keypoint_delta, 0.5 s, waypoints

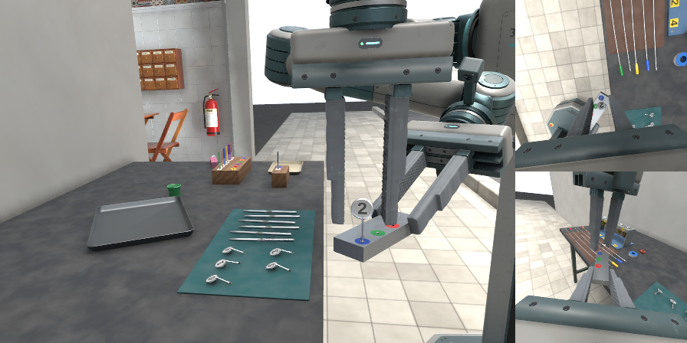R 155 161 411, -68 43 -59, -66 0 75, 36. L 97 129 348, 1 100 0, -99 1 16, 36. Camera 322, -1 24 97, 100 4 0

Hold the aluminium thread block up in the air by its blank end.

R500500500494499507507499493 L500500500537500496465500505
